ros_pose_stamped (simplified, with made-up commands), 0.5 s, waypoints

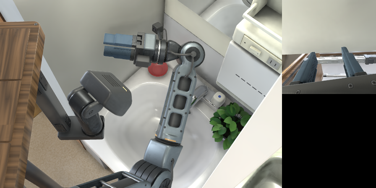R 441 471 1174, -99 8 14, -13 7 -99, 54. Camera 551 -43 1930, -3 44 -90, 100 -1 -3
pose: {position: {x: 0.4407, y: 0.4707, z: 1.1737}, orientation: {x: -0.470, y: -0.460, z: 0.495, w: 0.569}}
gripper: {position: 0.0540}

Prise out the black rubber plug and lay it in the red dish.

pose: {position: {x: 0.4648, y: 0.4597, z: 0.9875}, orientation: {x: -0.572, y: -0.528, z: 0.263, w: 0.570}}
